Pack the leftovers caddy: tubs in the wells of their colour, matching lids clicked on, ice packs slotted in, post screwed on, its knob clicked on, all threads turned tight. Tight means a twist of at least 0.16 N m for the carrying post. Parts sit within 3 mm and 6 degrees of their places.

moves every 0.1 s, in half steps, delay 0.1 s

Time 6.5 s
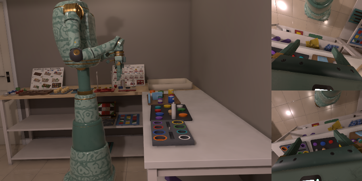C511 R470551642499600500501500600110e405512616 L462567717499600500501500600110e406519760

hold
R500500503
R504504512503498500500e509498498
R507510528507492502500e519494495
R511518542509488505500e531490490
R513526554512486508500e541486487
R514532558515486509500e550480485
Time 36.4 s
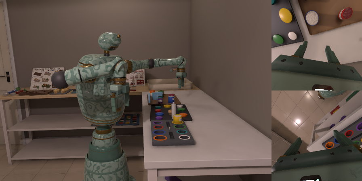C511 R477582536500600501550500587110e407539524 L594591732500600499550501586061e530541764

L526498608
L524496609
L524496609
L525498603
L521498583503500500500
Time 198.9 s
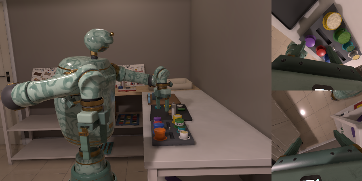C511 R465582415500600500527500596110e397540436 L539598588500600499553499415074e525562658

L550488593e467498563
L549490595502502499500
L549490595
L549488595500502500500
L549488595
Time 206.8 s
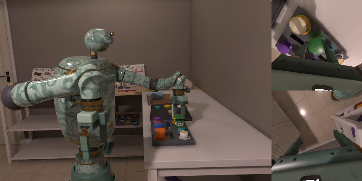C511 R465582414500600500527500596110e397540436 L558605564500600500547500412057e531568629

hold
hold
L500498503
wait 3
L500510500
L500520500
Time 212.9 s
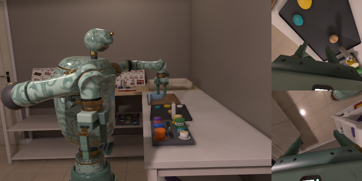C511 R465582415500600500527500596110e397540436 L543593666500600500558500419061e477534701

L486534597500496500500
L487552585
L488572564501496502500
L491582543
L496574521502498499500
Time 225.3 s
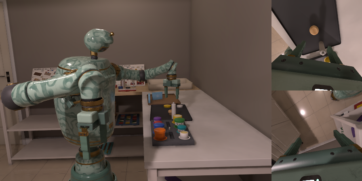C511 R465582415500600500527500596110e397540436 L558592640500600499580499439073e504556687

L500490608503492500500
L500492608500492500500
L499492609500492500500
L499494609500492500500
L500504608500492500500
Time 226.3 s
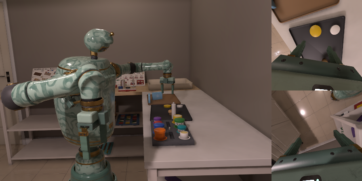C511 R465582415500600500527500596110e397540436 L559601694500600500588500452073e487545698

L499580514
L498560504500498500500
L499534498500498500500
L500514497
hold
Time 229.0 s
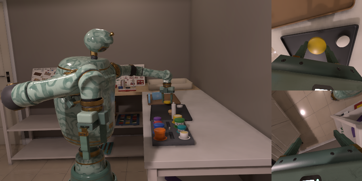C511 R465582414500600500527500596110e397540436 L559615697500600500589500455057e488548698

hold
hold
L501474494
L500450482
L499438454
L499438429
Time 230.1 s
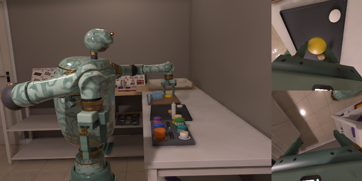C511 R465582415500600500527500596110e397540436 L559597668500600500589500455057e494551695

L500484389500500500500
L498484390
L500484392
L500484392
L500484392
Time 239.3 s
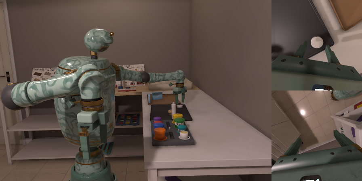C511 R465582414500600500527500596110e397540436 L583620692500600500579500562061e513562677

L500528500
L498514501
hold
hold
L500500500500500500460
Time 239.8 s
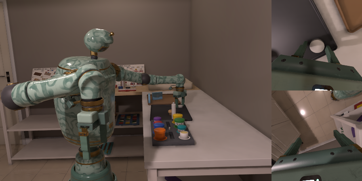C511 R465582415500600500527500596110e397540436 L583625692500600500579500562061e513564676

L500500500500500500460
L500498500500500500460
L500498500502500499490
L499496498500500500490
L499482498500500500490
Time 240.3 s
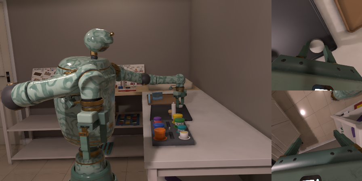C511 R465582415500600500527500596110e397540436 L583625692500600500579500562046e513564676

L500464500
L498456501
L498458501
L500474500
L500490500
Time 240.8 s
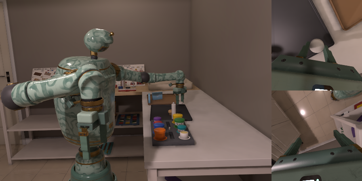C511 R465582415500600500527500596110e397540436 L583616692501600500579499562046e512560678

hold
hold
L499474498
L498446494
L496420483
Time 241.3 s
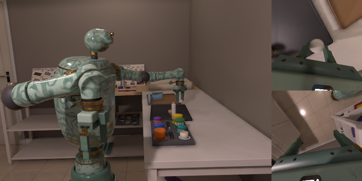C511 R465582415500600500527500596110e397540436 L583610691501600500579499562046e512558679

L493410467
L490416444
L487434420
L483458406
L481480397
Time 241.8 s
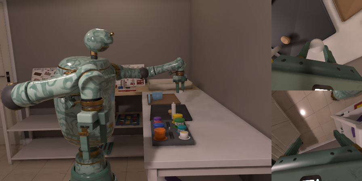C511 R465582414500600500527500596110e397540436 L581591674501600501579499562046e510553682

L481496391
L481504389
L481508389
L480510390
L481510389
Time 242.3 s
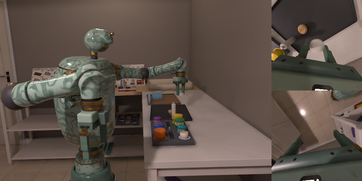C511 R465582415500600500527500596110e397540436 L576591645500600501579499562046e514554678

L481508391
L481508391
L481508391
L482508393
L482508393e533512439
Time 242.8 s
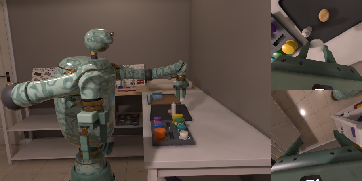C511 R465582415500600500527500596110e397540436 L571594616500600500579500562046e523555666

L482508393
L481508391
L480506393
L481506394
L482506393e521508418
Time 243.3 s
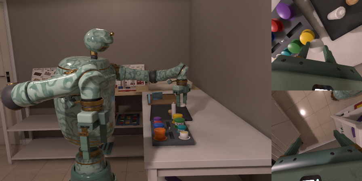C511 R465582414500600500527500596110e397540436 L566596586499600500579500562046e531556647

L482508393499500498500e516510412
L482508393
L481506394
L481508394
L482508393
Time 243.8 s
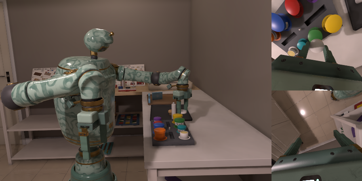C511 R465582415500600500527500596110e397540436 L561598557499600500578500562046e533557622

L482508393
L482510393e477504395
L483518397
L484528405
L490534434
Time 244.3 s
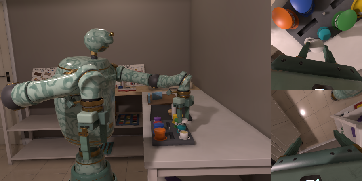C511 R465582414500600500527500596110e397540436 L557603529499600501578501562046e526557593

L494536464
L500526487
L502512499
hold
hold
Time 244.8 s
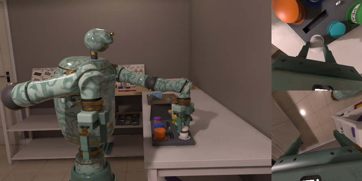C511 R465582414500600500527500596110e397540436 L556609524500600500579500562046e523558588

hold
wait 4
L501510502
L504520502
L503522500
L500518500
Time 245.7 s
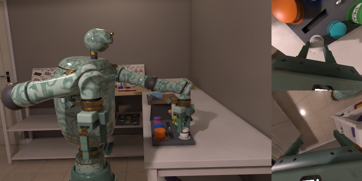C511 R465582414500600500527500596110e397540436 L557612524499600500578500562046e522560588

L500510500500502497500
hold
L498500501500500500500
hold
L498500501500500500510
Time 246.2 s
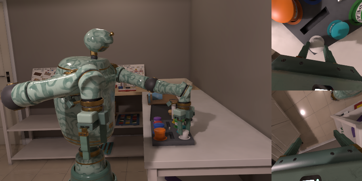C511 R465582414500600500527500596110e397540436 L557614524500600500579500561046e522561588

L500498500500500500508
hold
hold
L498498501
L498488501
L500478503
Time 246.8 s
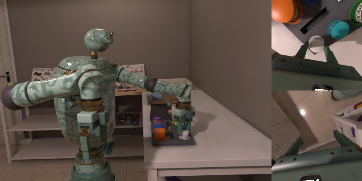C511 R465582414500600500527500596110e397540436 L557614524500600500579500561054e522560588

L500480503
hold
L500498500
L500498500500500500463
hold
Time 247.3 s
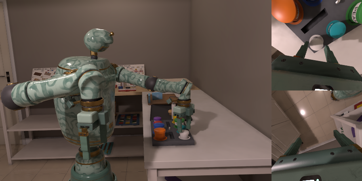C511 R465582414500600500527500596110e397540436 L557611525500600500579500562053e523559588

hold
hold
L498502501
L498508501
L500516500
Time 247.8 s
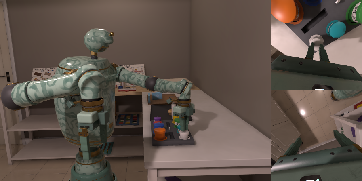C511 R465582414500600500527500596110e397540436 L557611525500600500579500561017e523560588

L500518500
L501520502
L501524502
L501524502
L501526502
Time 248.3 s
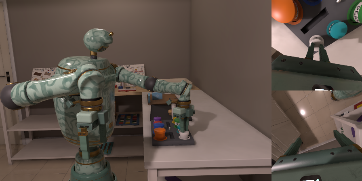C511 R464581415500600500527500596110e397540436 L557612525500600500579500561017e522560588

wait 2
L500510503
L499494506
L496480521500502500500
L493470542500504500516
L488474571500506500500
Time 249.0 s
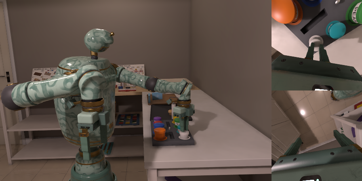C511 R465582414500600500527500596110e397540436 L556610527500600500580500561017e526561594

L486484597500508500500
L484490611501510502500
L483494612503510503500
L483496609503510503500
L484496611501512502500
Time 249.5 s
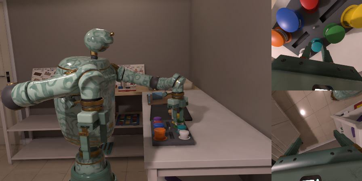C511 R465582415500600500527500596110e397540436 L553606554501600500584499554033e532563625

L483496612501512502500
L483496612503510503500e482502605
L483494612503510503500e475502603
L483494609500510503500
L484496611501510502500
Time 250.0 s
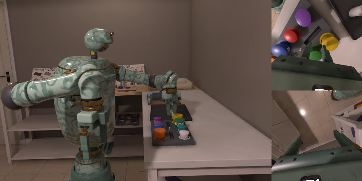C511 R465582414500600500527500596110e397540436 L548605583501600500589499545033e527564654

L484496611501510502500
L483496609501510502500
L483496612501510502500
L483496612501510502500e433484586
L484494611501510502500
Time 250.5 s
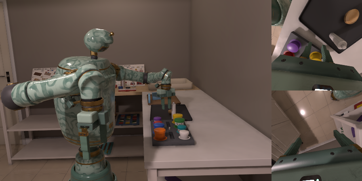C511 R465582414500600500527500596110e397540436 L544604613501600500593499537033e511560679

L484494611501510502500
L483496612501510502500
L482496610501510502500
L483496609500510500500
L485496608500510500500
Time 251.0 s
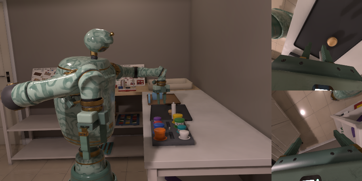C511 R465582415500600500527500596110e397540436 L540602642500600500596500528033e489546697

L485494608501510502500
L483494609501510502500
L483496609500510500500
L484494611500510500500
L485494608500510500500
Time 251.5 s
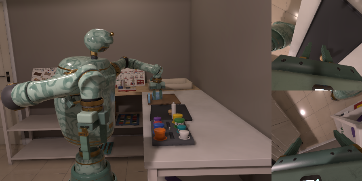C511 R465582415500600500527500596110e397540436 L536601672500600500598500519033e471528702

L485496608500510500500e456478503
L483496609500510500500e461490503
L483494609502512499500
L485496608503512500500
L485496608501510502500
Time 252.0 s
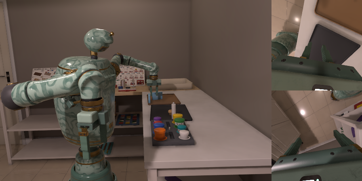C511 R465582415500600500527500596110e397540436 L532600701501600500600499509033e462525702

L485496608500510500500
L485496608502510499500
L485498608503510500500
L486502607501510502500
L488506600500510500500
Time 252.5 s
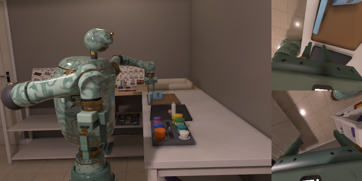C511 R465582415500600500527500596110e397540436 L527599731500600499600500500033e464528703

L491518574503508500500
L494524543503506500500
L498520517
L501510504
hold
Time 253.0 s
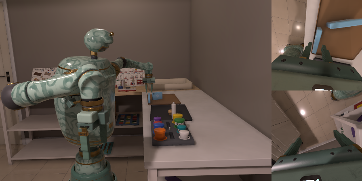C511 R465582415500600500527500596110e397540436 L526603745500600499600500494033e469533703

hold
hold
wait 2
L500500497
hold
hold
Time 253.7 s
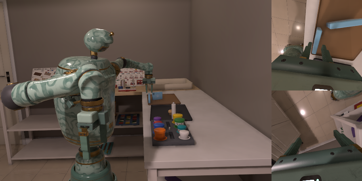C511 R465582415500600500527500596110e397540436 L526604745500600500600500494033e469533703

hold
L499516498
L499532498
L499542498500498500500
L499540498
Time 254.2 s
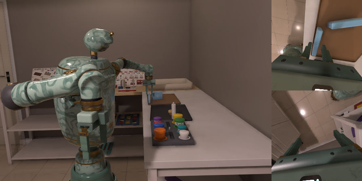C511 R465582415500600500527500596110e397540436 L526610744500600500600500495033e470534703

L498532501
L498520501
L500510500
hold
hold
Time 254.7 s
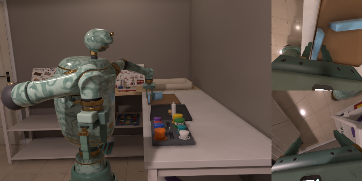C511 R465582415500600500527500596110e397540436 L526615744500600500600500495033e472536703

L499498498500500500466
hold
L498500501
hold
L500496500
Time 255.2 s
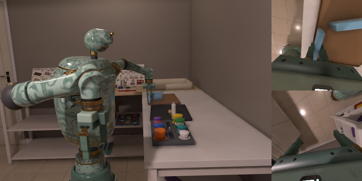C511 R465582414500600500527500596110e397540436 L526615744500600500600500495017e471536703

L500482500
L500464500
L497456500
L500458500
L500472500
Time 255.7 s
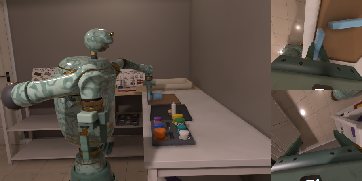C511 R465582415500600500527500596110e397540436 L526606744500600500600500495017e469533703

hold
hold
hold
L502488477
L504480451e467484501
L504478422
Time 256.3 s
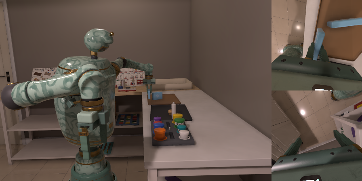C511 R465581415500600500527500596110e397540436 L526604741500600500600500495017e466531703

L504484401
L507490391
L509492387
L507494386
L507496388
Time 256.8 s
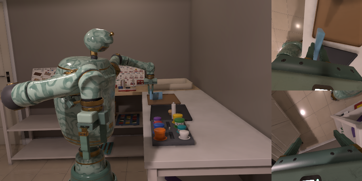C511 R465582415500600500527500596110e397540436 L528601714500600501600500495017e459524702

L509496387
L509494387
L507494386e521508501
L507496386e530518502
L509496387
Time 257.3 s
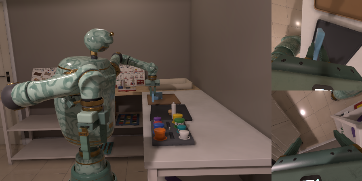C511 R465582415500600500527500596110e397540436 L530600684500600501600500495017e464525702

L509496387
L509496387
L507496388
L508494390
L510494389
